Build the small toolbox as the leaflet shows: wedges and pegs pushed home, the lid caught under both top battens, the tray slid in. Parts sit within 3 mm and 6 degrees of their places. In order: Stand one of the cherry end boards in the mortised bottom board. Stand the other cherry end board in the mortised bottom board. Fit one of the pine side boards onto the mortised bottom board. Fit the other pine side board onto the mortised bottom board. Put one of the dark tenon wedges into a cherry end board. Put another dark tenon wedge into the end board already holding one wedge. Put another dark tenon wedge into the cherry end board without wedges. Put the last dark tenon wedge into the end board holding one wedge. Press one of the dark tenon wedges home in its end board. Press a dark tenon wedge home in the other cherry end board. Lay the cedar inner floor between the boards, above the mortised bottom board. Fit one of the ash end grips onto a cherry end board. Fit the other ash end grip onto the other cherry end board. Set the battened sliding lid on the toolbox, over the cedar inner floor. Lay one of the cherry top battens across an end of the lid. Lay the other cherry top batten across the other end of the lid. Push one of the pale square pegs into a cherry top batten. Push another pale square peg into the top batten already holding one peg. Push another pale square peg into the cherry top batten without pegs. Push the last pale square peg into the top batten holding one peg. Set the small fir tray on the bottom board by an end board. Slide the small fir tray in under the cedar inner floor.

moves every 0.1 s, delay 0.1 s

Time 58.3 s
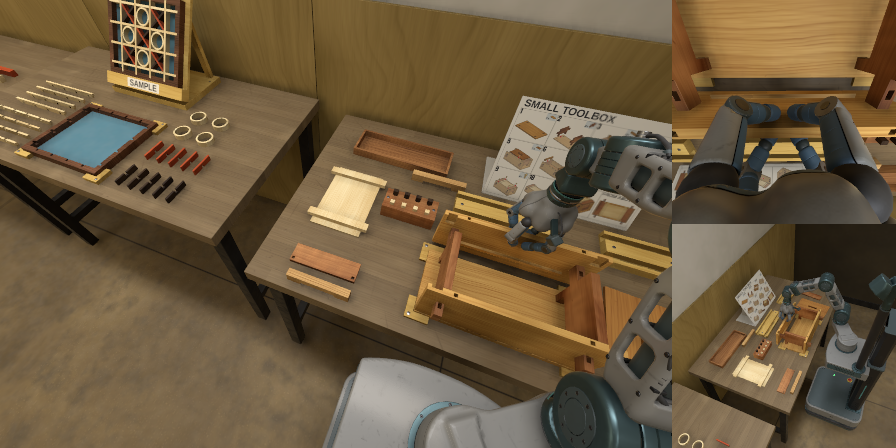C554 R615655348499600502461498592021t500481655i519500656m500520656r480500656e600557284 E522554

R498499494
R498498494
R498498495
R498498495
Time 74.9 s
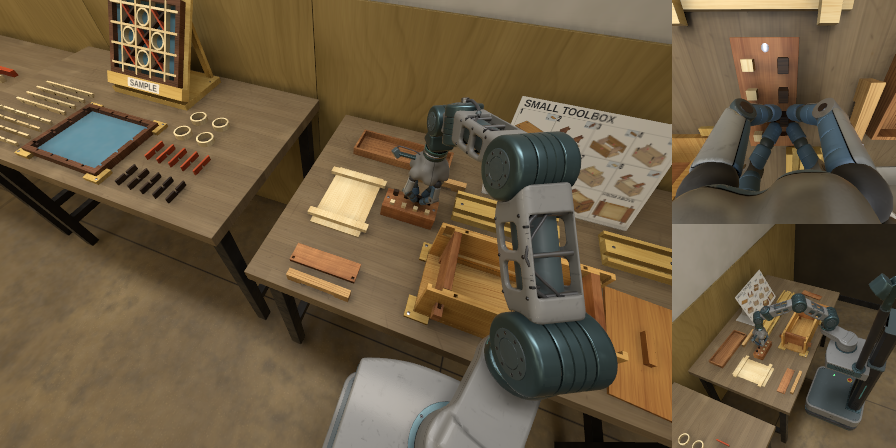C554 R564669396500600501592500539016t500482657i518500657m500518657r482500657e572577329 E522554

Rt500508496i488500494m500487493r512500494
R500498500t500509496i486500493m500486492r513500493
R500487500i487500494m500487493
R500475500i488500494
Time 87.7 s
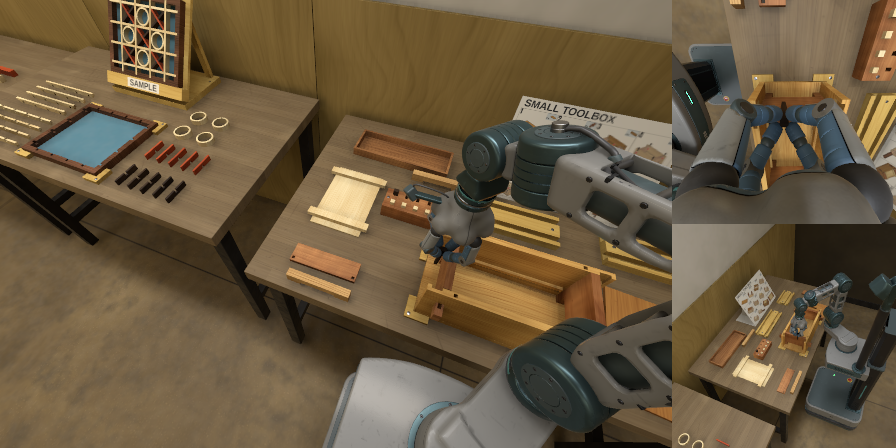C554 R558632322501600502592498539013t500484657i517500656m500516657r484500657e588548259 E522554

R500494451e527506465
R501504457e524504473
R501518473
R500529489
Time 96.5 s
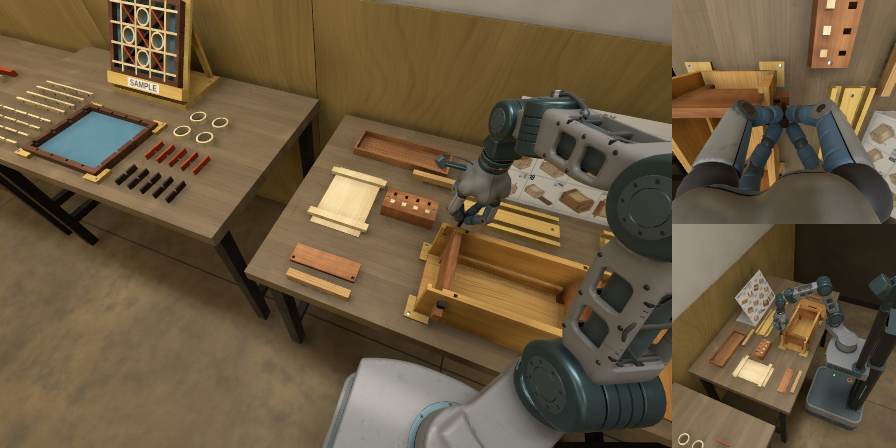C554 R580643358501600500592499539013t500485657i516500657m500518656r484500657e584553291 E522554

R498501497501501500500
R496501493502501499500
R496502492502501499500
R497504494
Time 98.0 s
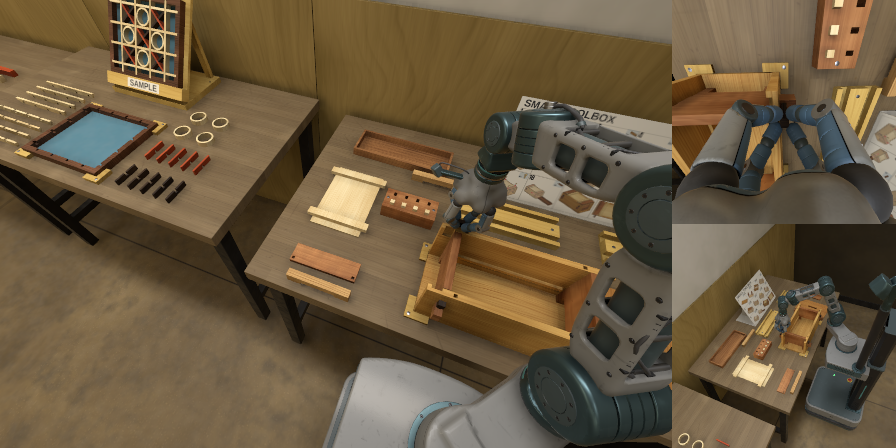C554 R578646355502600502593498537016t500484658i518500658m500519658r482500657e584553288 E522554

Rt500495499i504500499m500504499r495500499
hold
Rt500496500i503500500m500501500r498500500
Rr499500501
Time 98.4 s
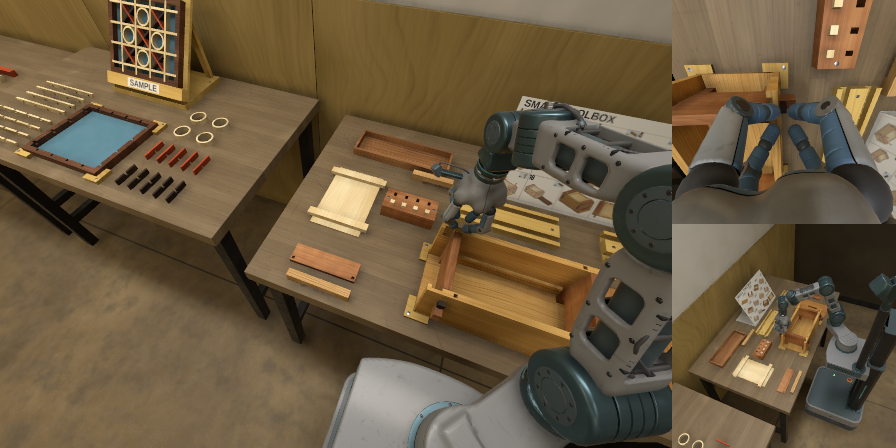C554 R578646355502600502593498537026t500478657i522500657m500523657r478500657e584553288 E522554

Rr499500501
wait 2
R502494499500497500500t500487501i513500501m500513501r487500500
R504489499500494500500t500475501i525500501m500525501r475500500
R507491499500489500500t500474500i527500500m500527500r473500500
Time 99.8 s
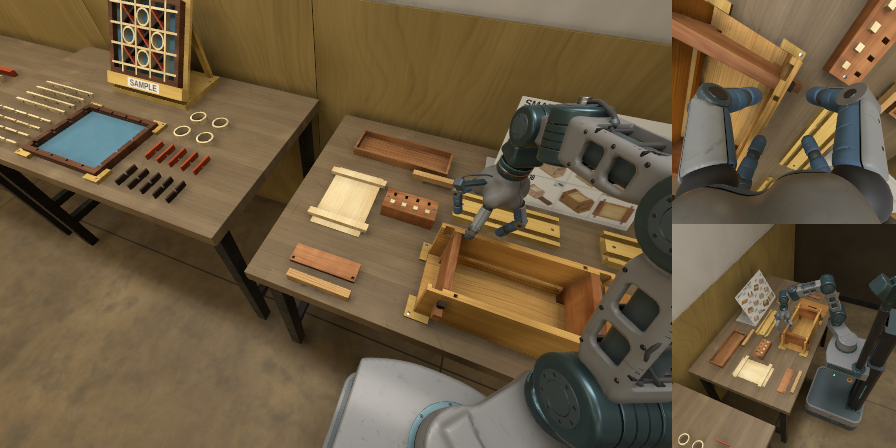C554 R588642353500600501556499583083t500449657i551500657m500551657r448500658e588553285 E522554

R510502498499482500500
R507511498500487500500
R504521497500493500500
R501524498500497500500
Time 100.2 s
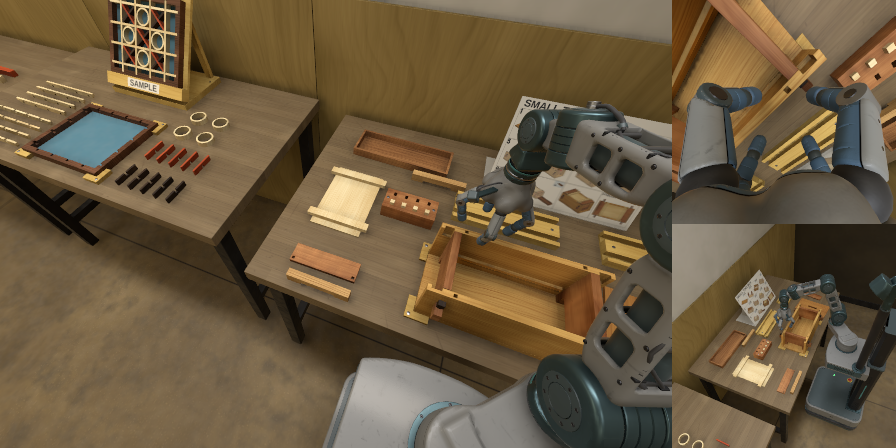C554 R591648352500600500537500593083t500449657i551500657m500551657r448500658e590553286 E522554

R500521499
R500514499
R500507500
R500499501
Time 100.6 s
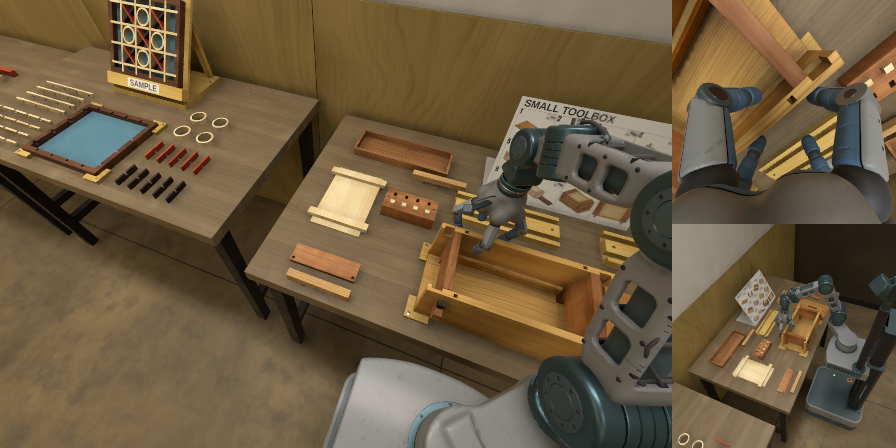C554 R591653352500600500537500593083t500449657i551500657m500551657r448500658e590555288 E522554

R503494500
R516491495
R531490489
R543494483
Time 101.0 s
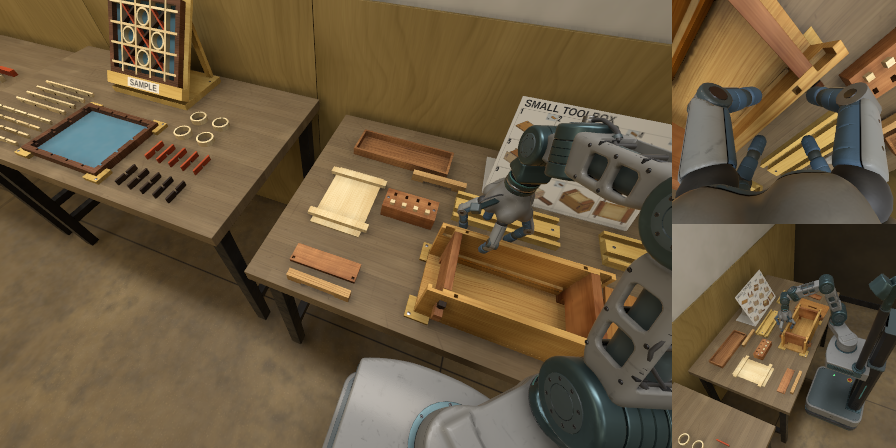C554 R598650350500600500537500593083t500449657i552500657m500551657r448500658e592554285 E522554

R549498481
R551499479
R551500479e520504486
R551500479
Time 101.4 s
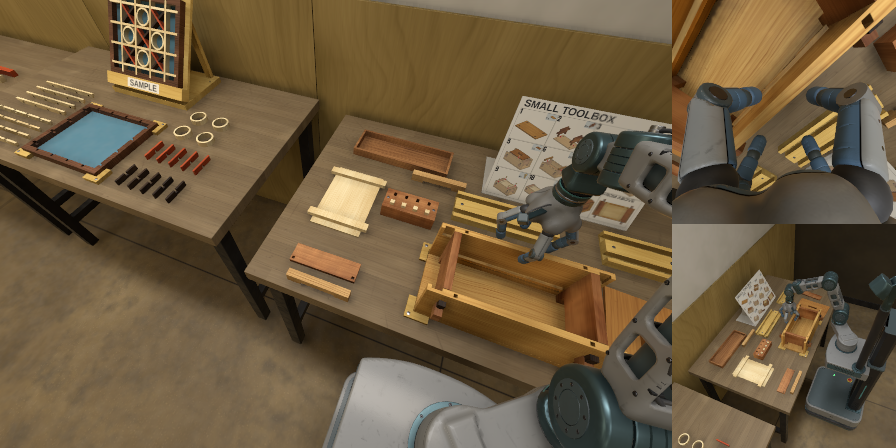C554 R619649341500600500537500593083t500449657i552500657m500551657r448500658e600554278 E522554

R548500480
R536504485
R523509488
R512510493
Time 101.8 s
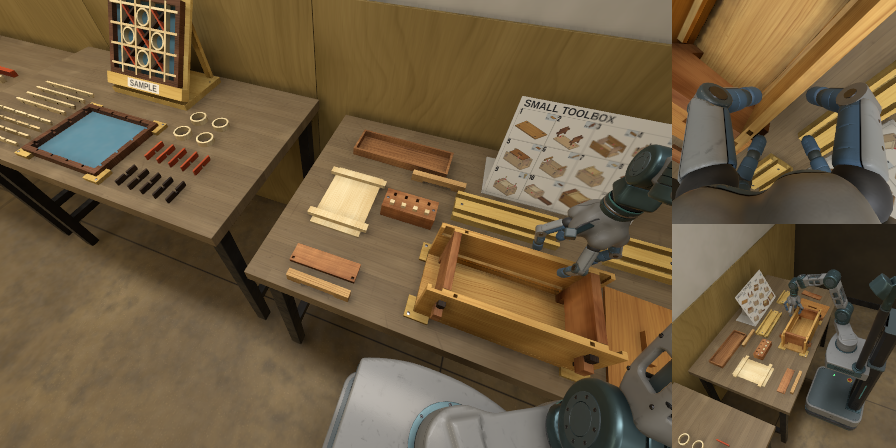C554 R636652334500600500537500593083t500449657i552500657m500551657r448500658e606556275 E522554

R504508498
R499505500
hold
hold
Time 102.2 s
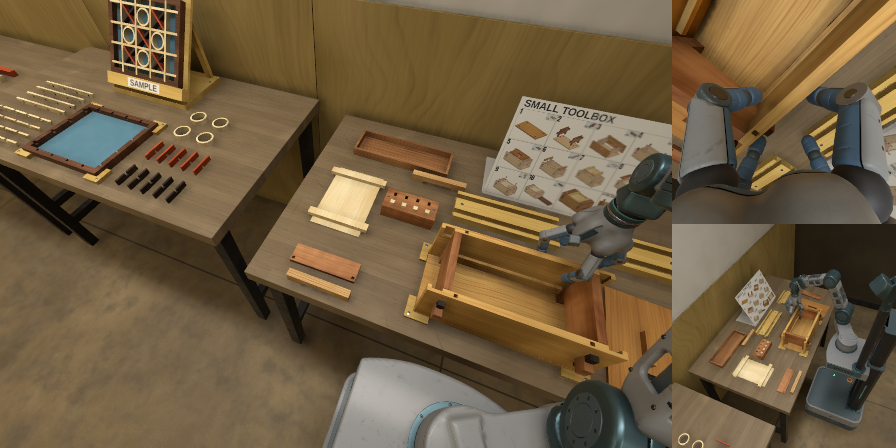C554 R636653334500600500537500593083t500449657i552500657m500551657r448500657e607556276 E522554

hold
R500487501
R499472499
R494467488
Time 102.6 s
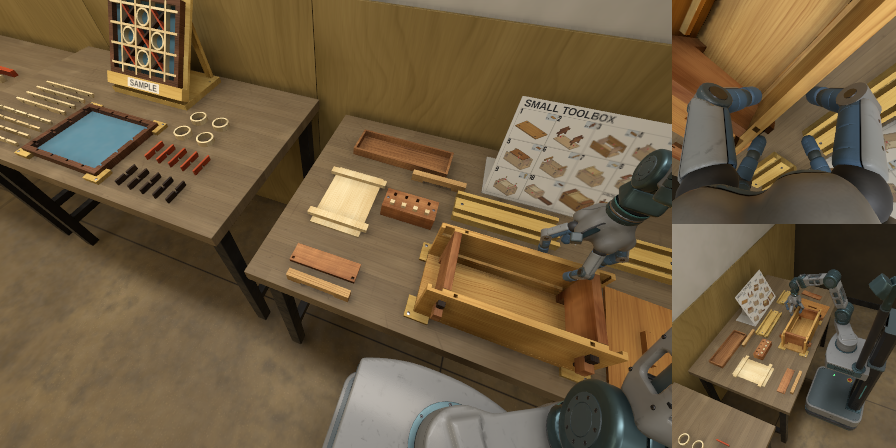C554 R636647333500600500537500593083t500449657i552500657m500551657r448500658e606555273 E522554

R488473475
R484485461
R481495452
R479499448
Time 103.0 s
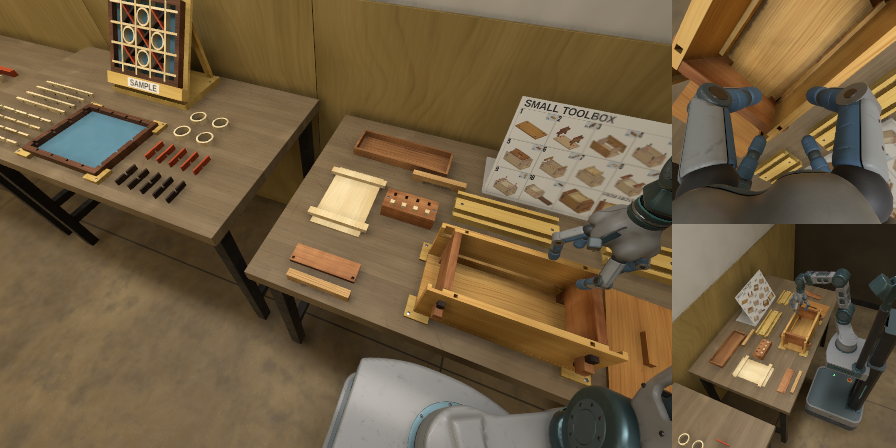C554 R629640315500600501537499593083t500449657i552500657m500551657r448500658e599549257 E522554

R479500448
R479500448
R479501448
R479503450
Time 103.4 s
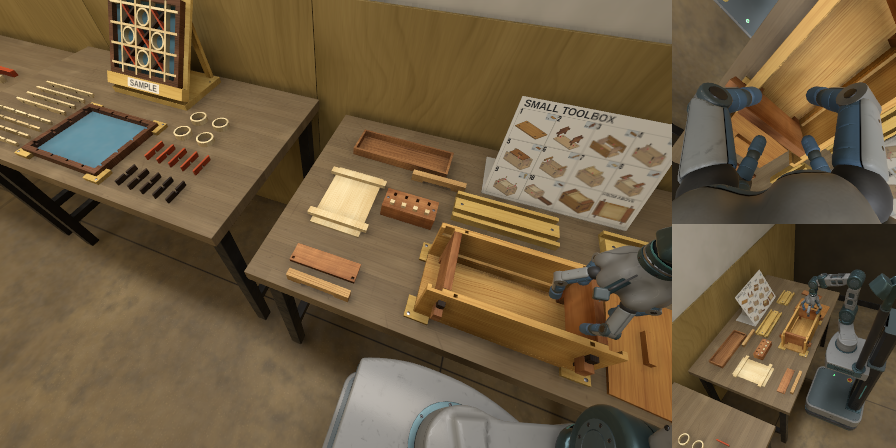C554 R621640296501600501537499593083t500449657i552500657m500551657r448500658e591547235 E522554

R481508455
R488519472e497500480
R496527489e508497502
R500527498e510498513
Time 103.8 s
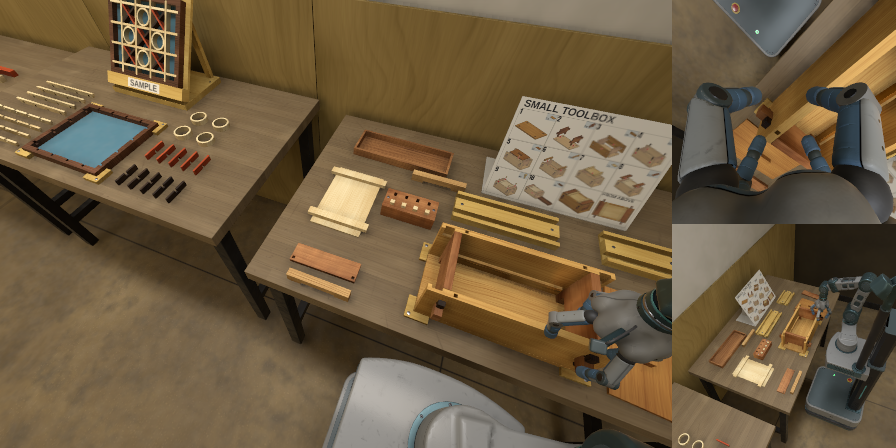C554 R616649283500600500537500593083t500449657i552500657m500551657r448500658e588547226 E522554

R500520501
R500511501
R500504500
R498495500
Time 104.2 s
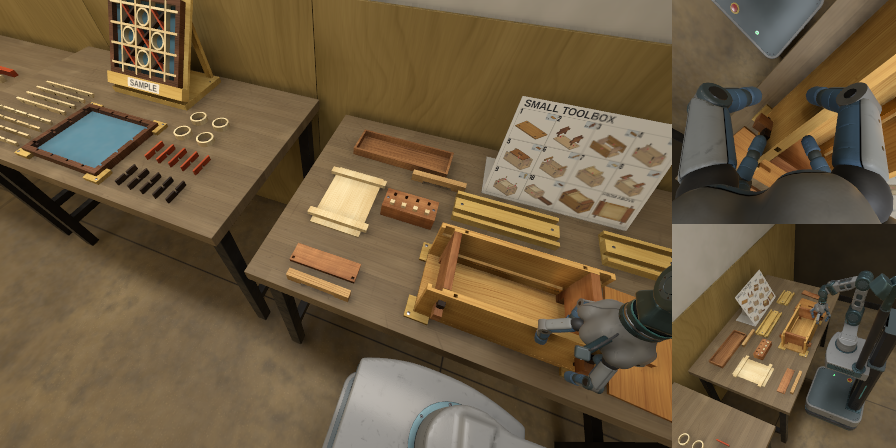C554 R616653283500600500537500593083t500449657i552500657m500551657r449500657e590547229 E522554

R492489501
R477489508
R461494515
R451498520
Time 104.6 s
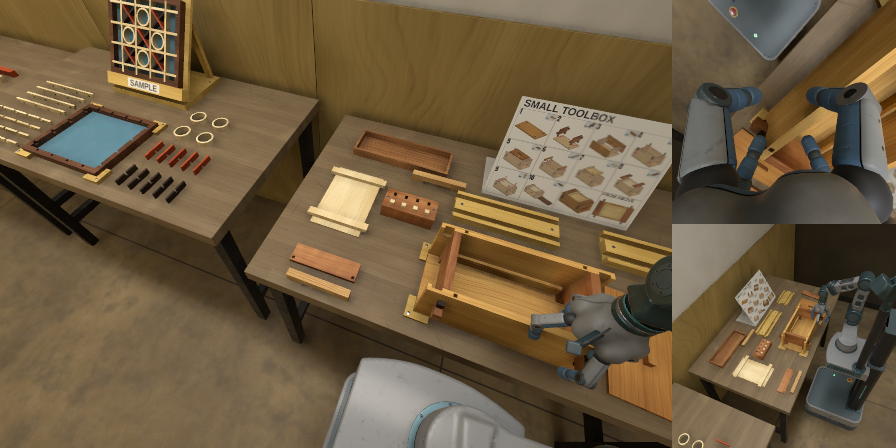C554 R606649286500600501537499593083t500449657i552500657m500551657r448500658e590547226 E522554

R448499521e503500512
R448499521
R447500520
R450500521
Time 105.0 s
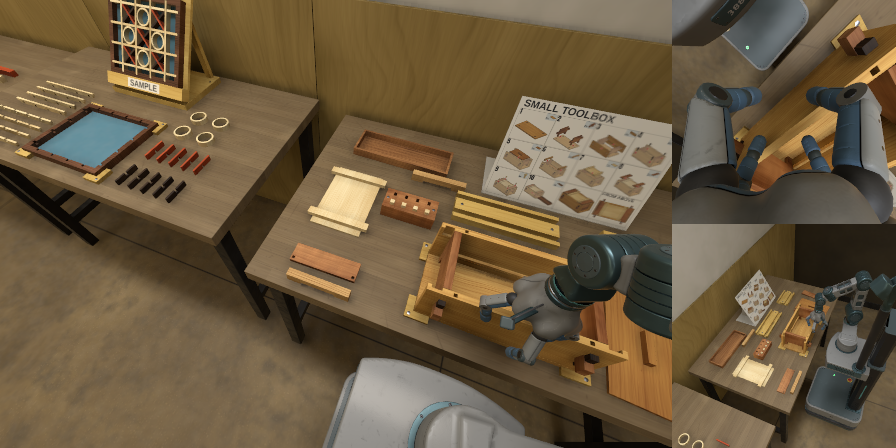C554 R581649296501600500537500593083t500449657i552500657m500551657r448500658e591547233 E522554

R456501519
R470505513
R486511509
R496511504
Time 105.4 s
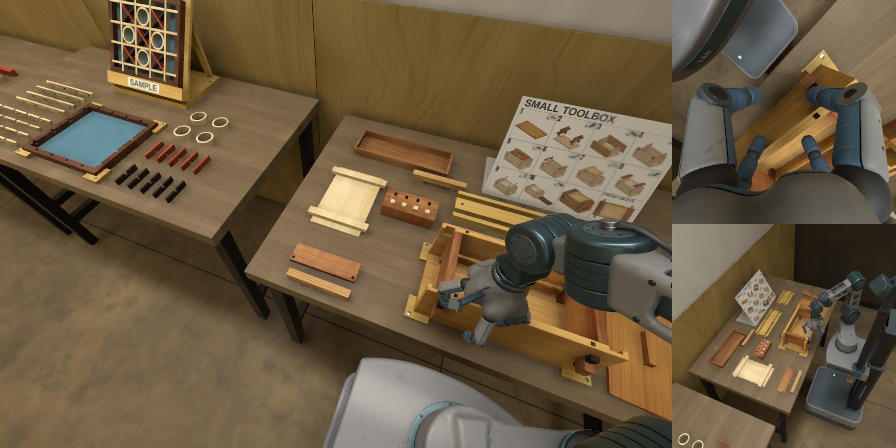C554 R571651301501600500537500593083t500449657i552500657m500551657r448500658e590547243 E522554

R499508501
R500504500
hold
hold
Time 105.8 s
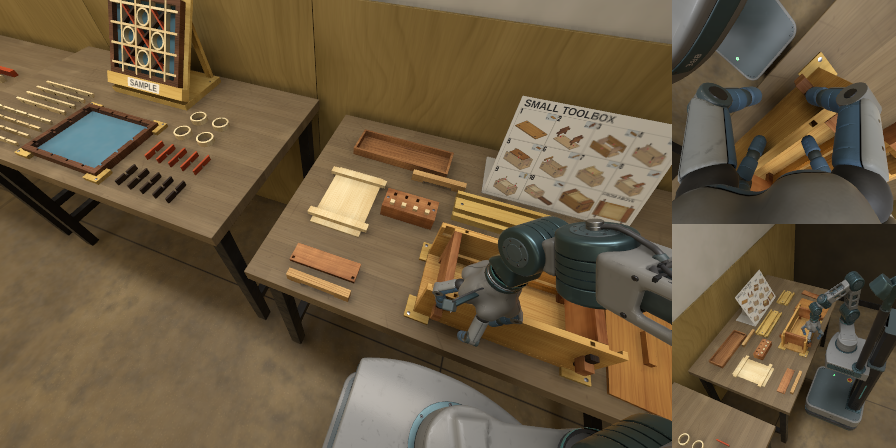C554 R570653302500600501537500593083t500449657i551500657m500551657r448500658e590548244 E522554

R500489500
R500476500i501500501
R500468500
R504468500500501500500t500506500i494500500m500494500r506500500
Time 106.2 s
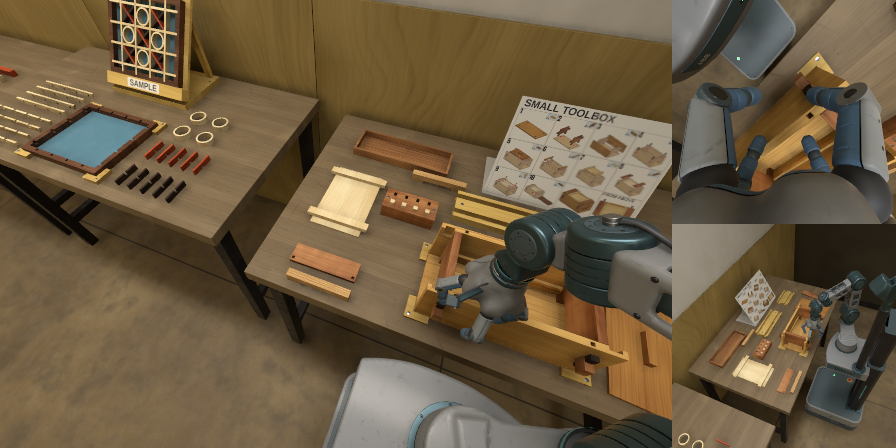C554 R570644302500600501537499593083t500449657i552500658m500551657r448500658e591547240 E522554

R520475498500504500500t500512500i488500500m500488500r512500500
R537485496500508500500t500512500i488500500r512500500
R548493495500510500500t500512500i488500500m500488500r512500500
R552499495499511499500t500501500i498500500m500498500r502500500
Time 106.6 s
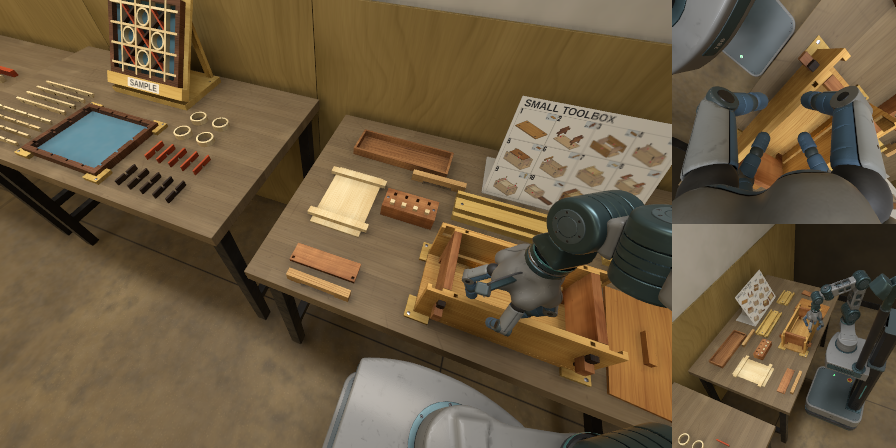C554 R587637300499600501548499588056t500463658i539500658m500538657r462500658e592547232 E522554

R553501495499512499500t500505499i492500498m500493499r508500498
R554502495500512499500t500504500i494500500m500495500r505500500
R554502494500512499500i495500500m500496500
R554502494500512499500t500500501i499500500m500499500r501500500
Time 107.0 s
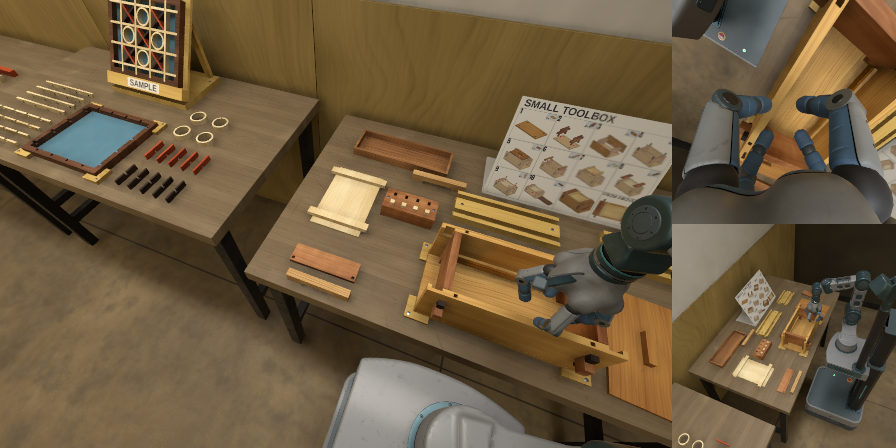C554 R607637298499600500561500579048t500467657i533500657m500534657r466500657e591547232 E522554

R554501495500512499500t500505499i493500498m500493498r507500498
R554501495500512499500t500501500i499500500m500501500r501500500
R554502495500512499500t500504499i495500499m500496499r505500499
R554502495500512499500t500498500i502500501m500501501r498500501
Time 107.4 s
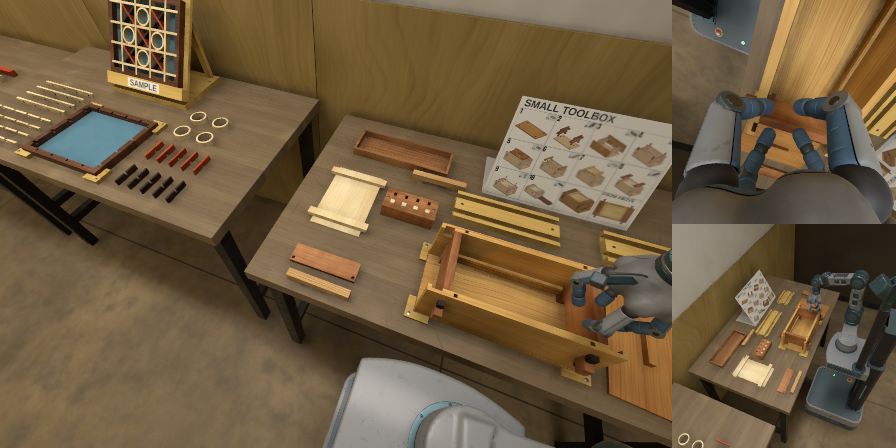C554 R630638296499600500574500567044t500469657i530500657m500532656r469500657e595548237 E522554

R553501495500512499500i502500501m500501501
R553502495500512499500e525509514
R553504496500511499500
R552506495500511499500
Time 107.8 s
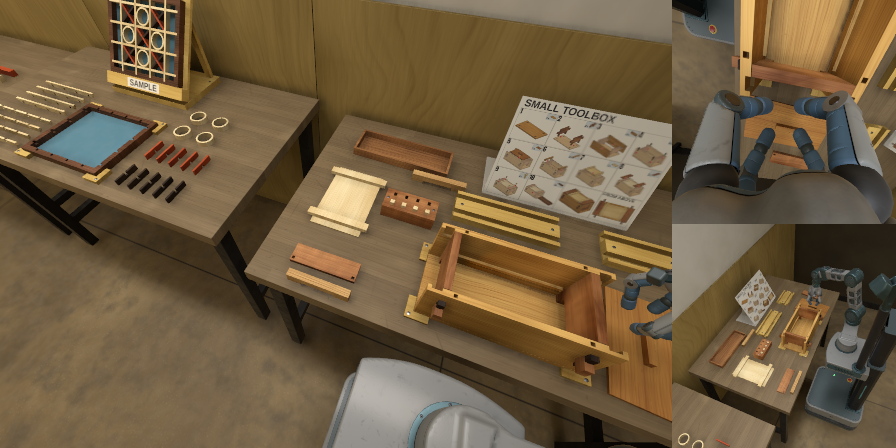C554 R656639293499600500586501551046t500467657i532500657m500532657r468500657e606551244 E522554

R549511497500511499500
R546518497500510499500
R540525497500509499500
R534530498500507499500
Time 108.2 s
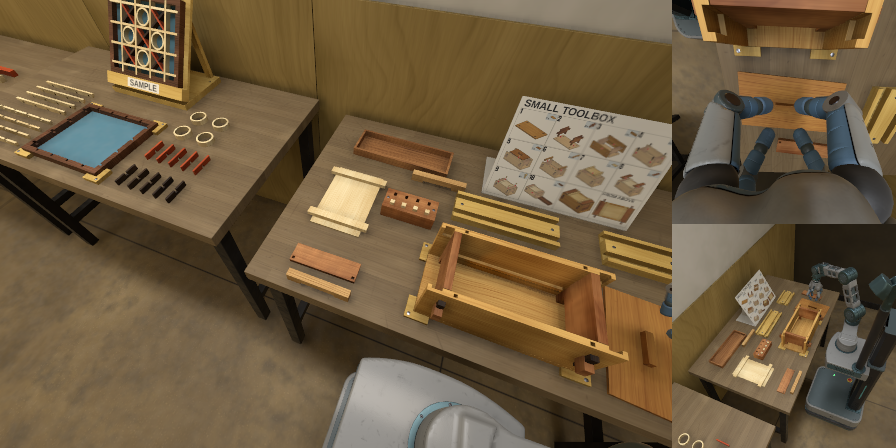C554 R673646291499600500592501540046t500467657i532500657m500533657r468500657e618557250 E522554

R526535499500506499500
R519538500500504499500
R512539501500503499500e516518507
R506538501
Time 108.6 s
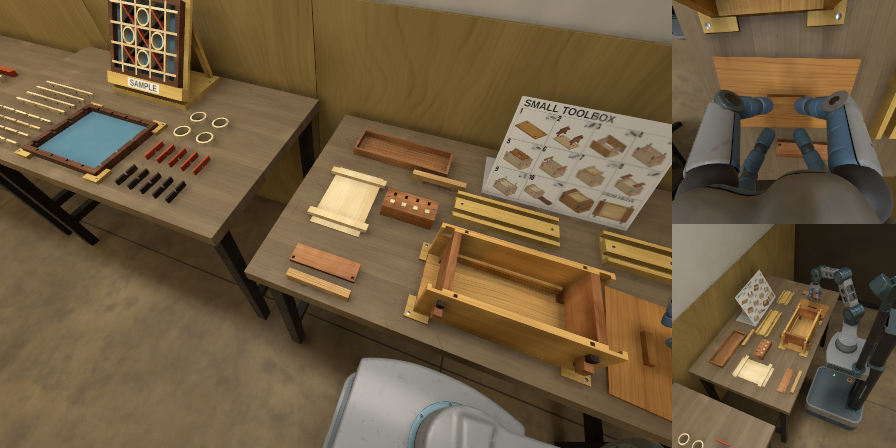C554 R682664290499600500594501533046t500467657i532500657m500533657r468500657e628565254 E522554

R503531500
R501523500
R499512501
hold
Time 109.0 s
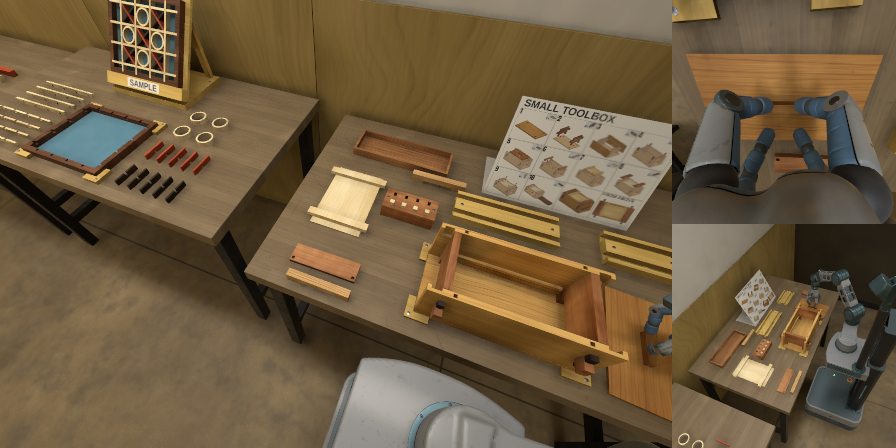C554 R682672290500600500594500533046t500467657i532500657m500533657r468500657e631569256 E522554

hold
R500500500
R500502500
R500509500
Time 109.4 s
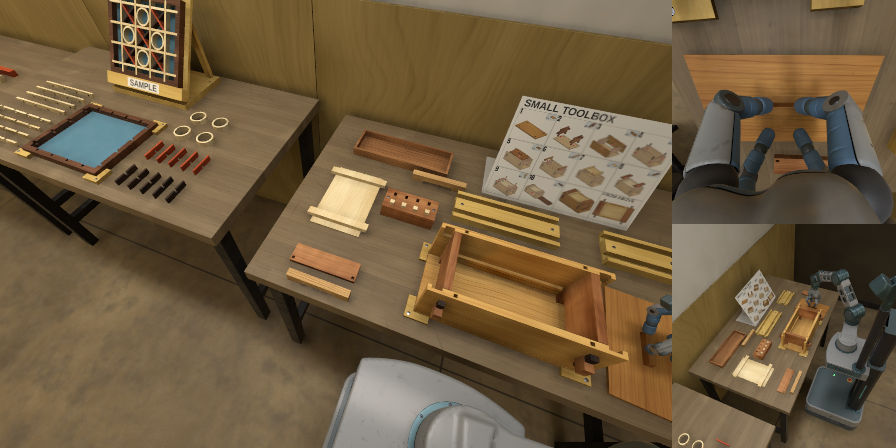C554 R682672290500600500594500533046t500467657i532500657m500533657r468500657e631569256 E522554

R500516500t500505500i494500500m500494500r505500500
R500519500t500511500i488500500m500488500r511500500
R500517500t500511500i488500500m500488500r512500500
R500510500t500511500i493500500m500489500r511500500
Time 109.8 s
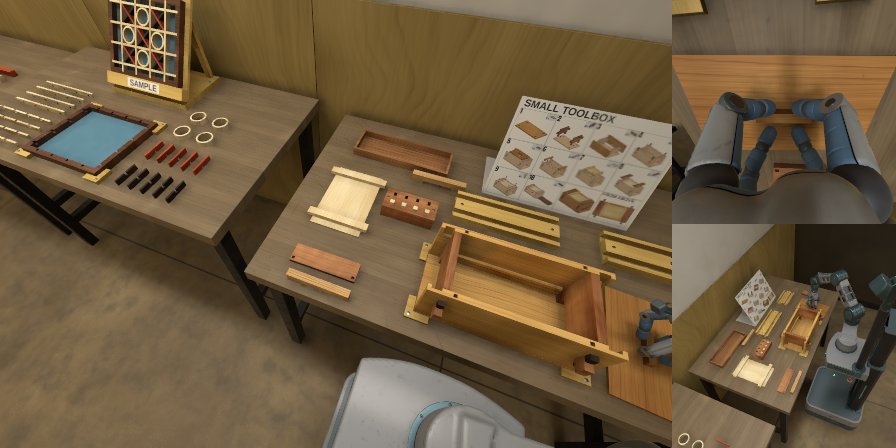C554 R682680290500600500594500533027t500477657i523500658m500523658r477500658e634572258 E522554

Rt500505498i491500496m500491496r509500496
Rt500510493i480500488m500481489r518500489
Rt500515490i472500483m500473483r526500483
Rt500516490i473500483m500474483
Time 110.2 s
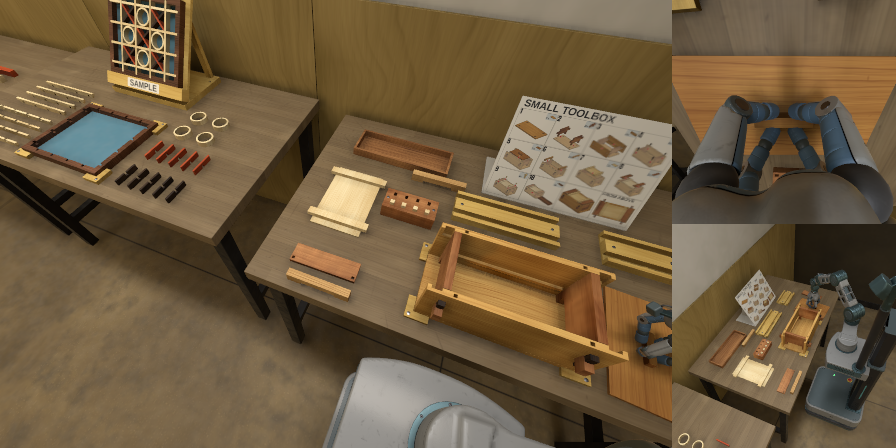C554 R682680290500600500594500533022t500479655i520500656m500520656r480500656e634573258 E522554

Rt500516491i472500482m500473482r526500483
R500497500t500517491i471500481m500472482r527500483
R500486500t500517491i470500481m500471481r528500482
R499472500t500518490i469500480
R497459501500499500500i469500479m500470480r529500481
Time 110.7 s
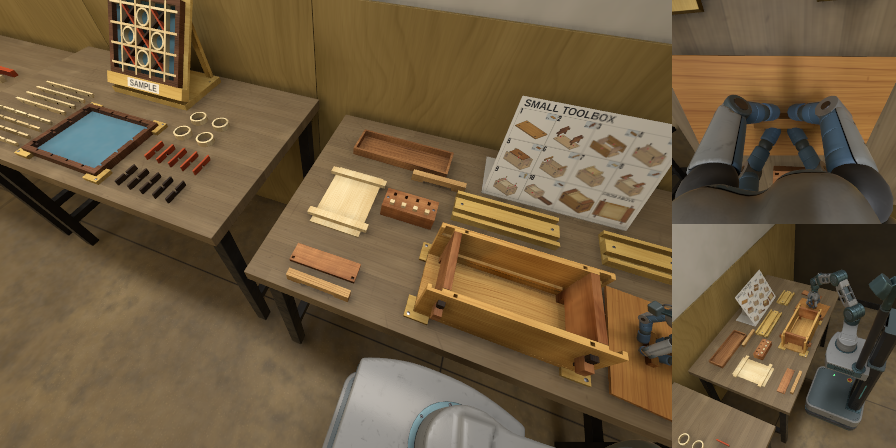C554 R682674290500600500594500533021t500479655i520500656m500520656r480500656e632570257 E522554

R495450502500497500500t500519489i467500477m500468478r531500479
R491446503500494500500t500521488i465500476m500466476r533500477e481482489
R487447505500492500500
R480451507500488500500
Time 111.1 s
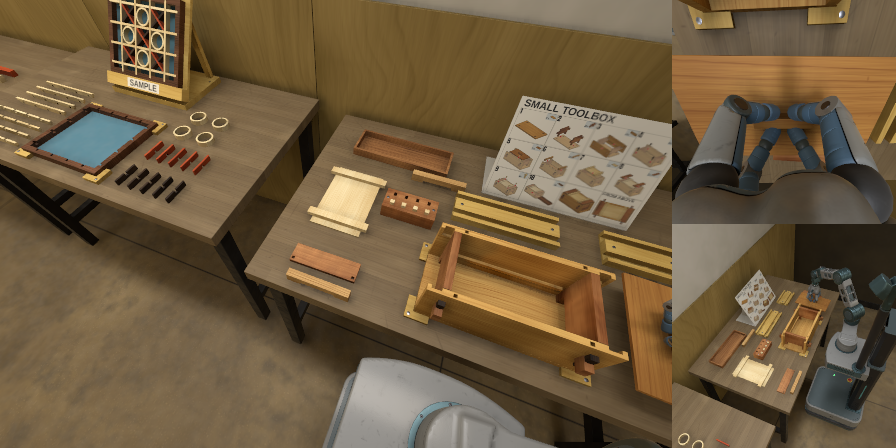C554 R679655291500600500592500539021t500480655i520500656m500520656r480500656e623561252 E522554

R474457510500485501500t500520488
R470468511499482501500
R469478510499481500500
R468487511500481500500
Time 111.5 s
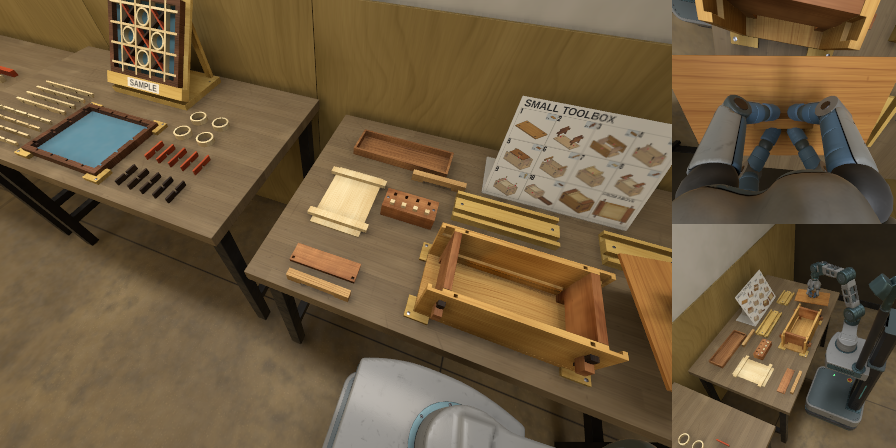C554 R667638296500600500579500562021t500480655i520500656m500520656r480500656e614555250 E522554

R468493511500481501500
R468497511500481501500
R468500512500481500500
R468500511500481500500
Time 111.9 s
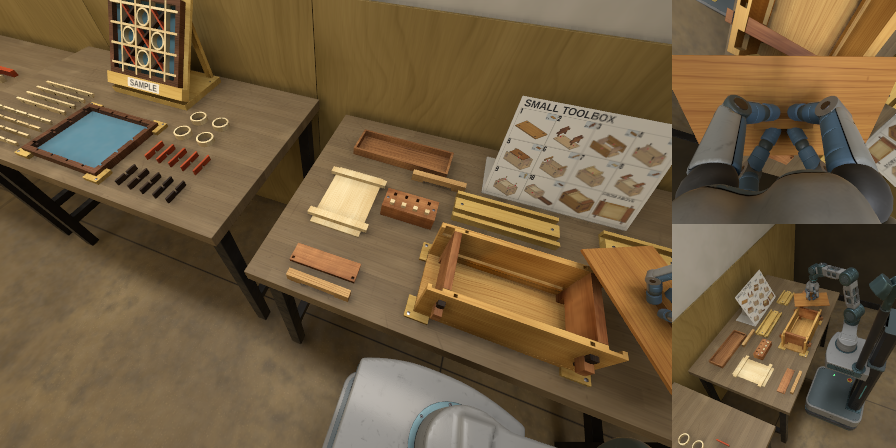C554 R653636300500600500558500582021t500480655i520500656m500520656r480500656e606552248 E522554

R468500511500481501500
R468500511500481501500
R469500511500482500500
R469500511500482500500
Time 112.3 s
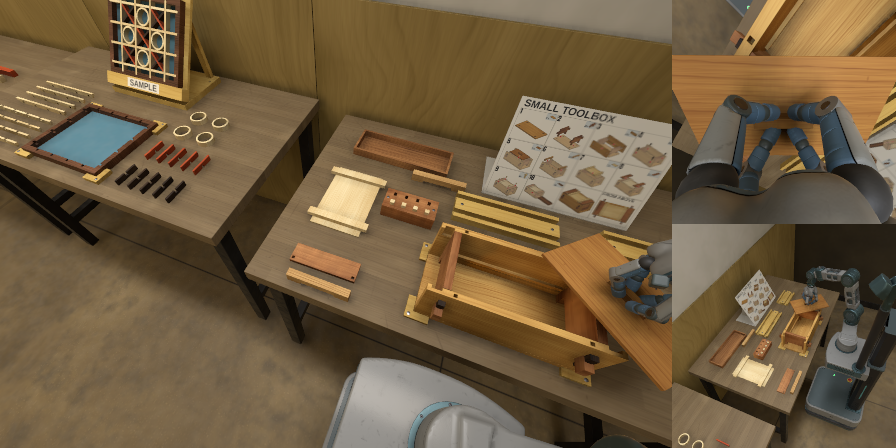C554 R641637305500600500536500593021t500480655i520500656m500520656r480500656e601550247 E522554

R468500511500481501500
R468500511500481501500
R468500511500481500500
R468500511500481500500
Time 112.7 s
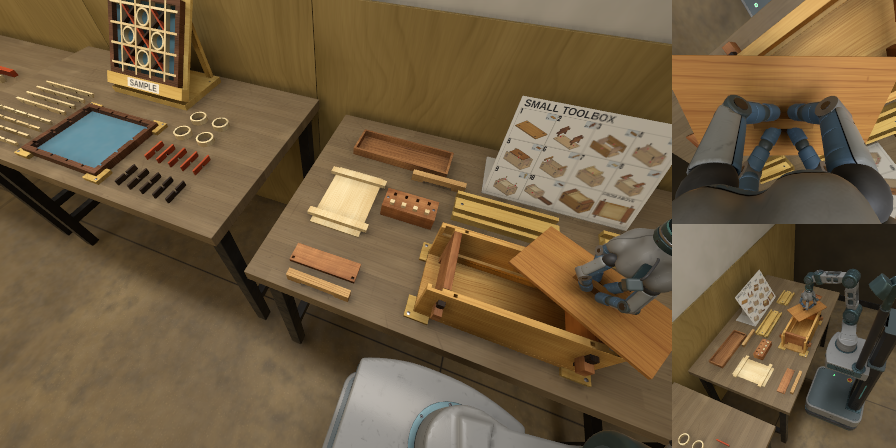C554 R627637309500600500508500600021t500480655i520500656m500520656r480500656e597549247 E522554

R469500511499481500500
R469500511500481500500
R468500511500482501500
R469501510500483501500
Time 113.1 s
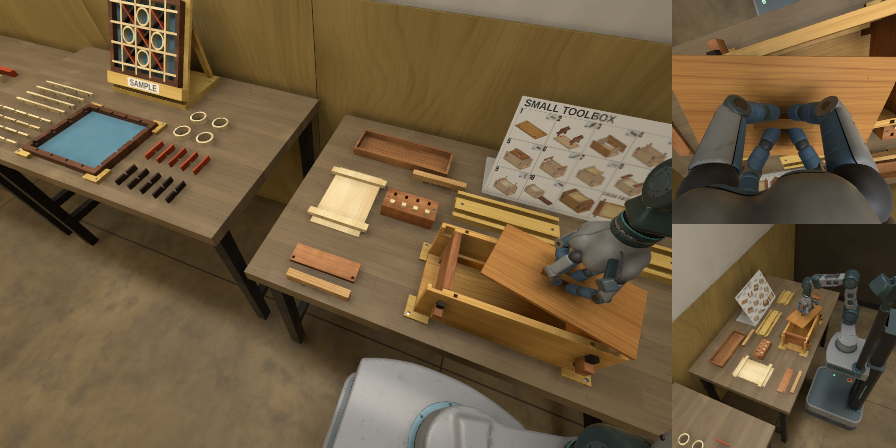C554 R613637314500600500480500598021t500480655i520500656m500520656r481500656e595548248 E522554

R474504509500484500500
R483510506500489500500
R491514503500495500500
R497510501
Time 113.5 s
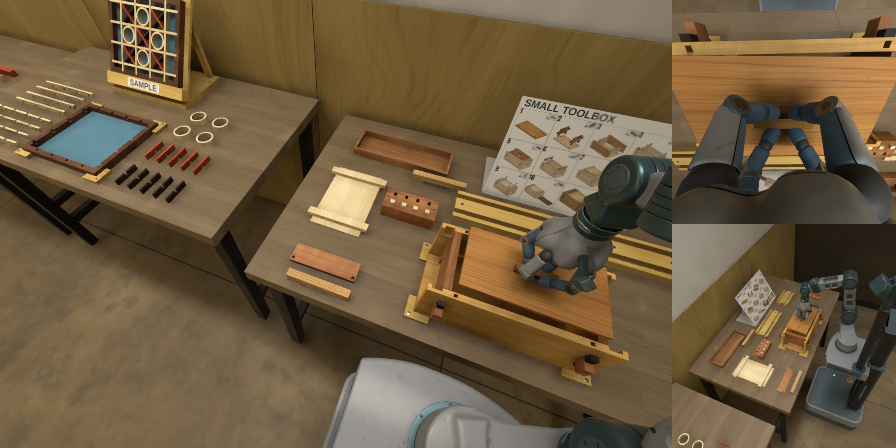C554 R604641317500600500461500592021t500480655i520500656m500520656r481500656e594548251 E522554

hold
R500500500t500519489i465500475m501466475
hold
R500500500500500501500
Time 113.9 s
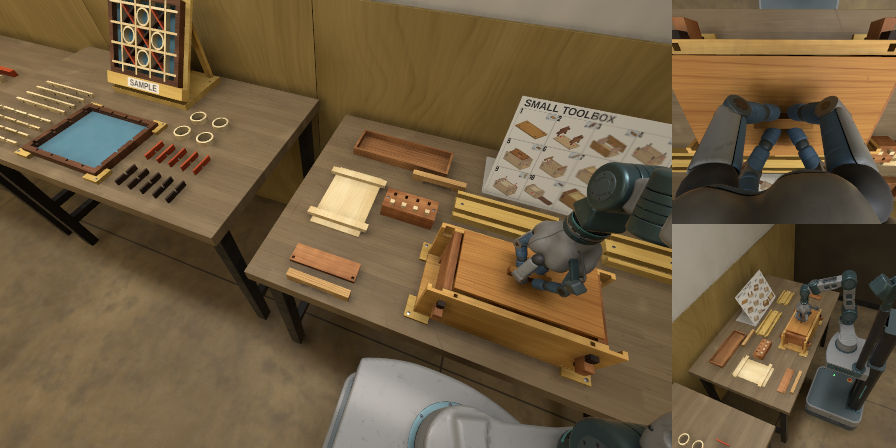C554 R603642318500600500461500592021t500480655i520500656m500520656r481500655e594549252 E522554

R500501500m501466475
R501502500500500501500m501466475
R500502500m501466475
R500502500m501466475
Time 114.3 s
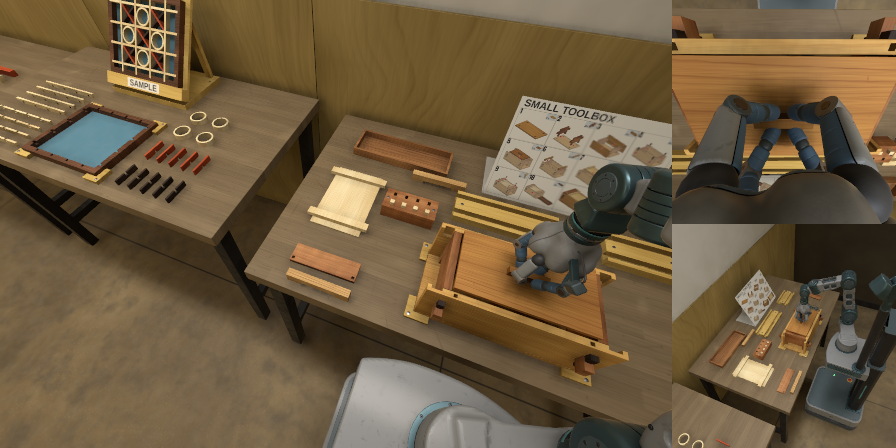C554 R603643318499600500461500592021t500480655i520500656m500520656r481500655e594549252 E522554

R500503499m501466475
R500504500m501466475
R500504500m501466475e501503499
R499503500m501466475e500503500
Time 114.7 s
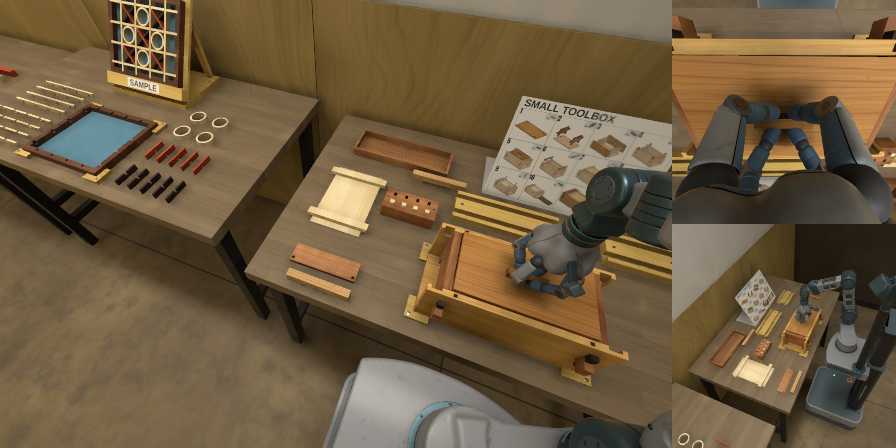C554 R603645317499600500461500592021t500480655i520500656m500520656r481500655e594549252 E522554

R499504499m502466475e499501500
R500505501m502466475e500501501
R500505500m502466475
R500503500i465499475m502466475
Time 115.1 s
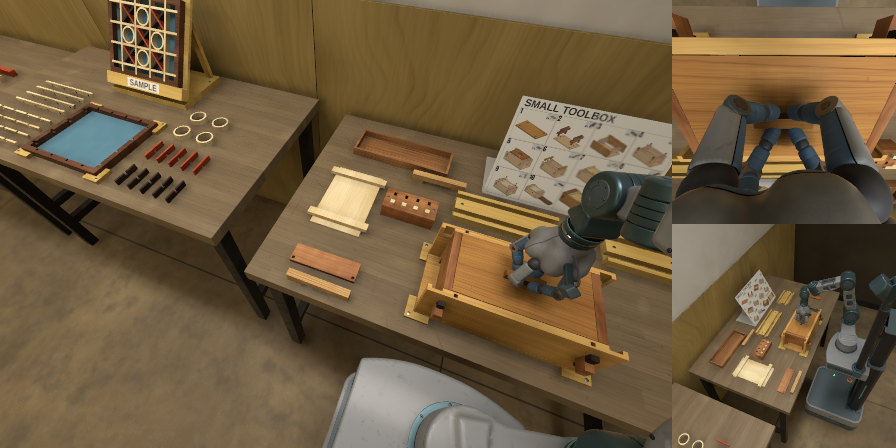C554 R603647317499600500461500592021t500480655i520500656m500520656r481500655e594550253 E522554

R500502500i465499475m502466475
Ri465499475m502466475
Ri465499475m502466475
Rt500519490i465499475m502466475
R500501500i465499475m502466475r532499477
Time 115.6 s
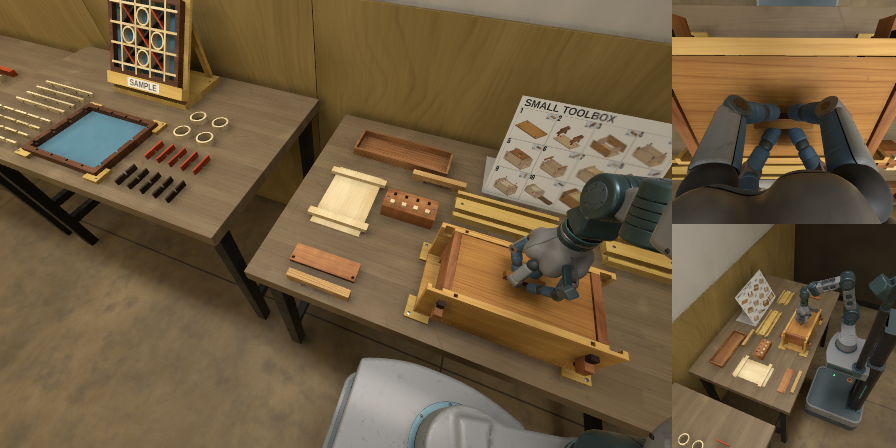C554 R603647318499600500461500592021t500480655i520500656m500520656r481500655e595550254 E522554

R500508500i465499475m502466475r533499477
R500516500i465499475m502466475r532499477
R500520500i465499475m502466475r532499477
R500521500i465499475m502466475r532499477
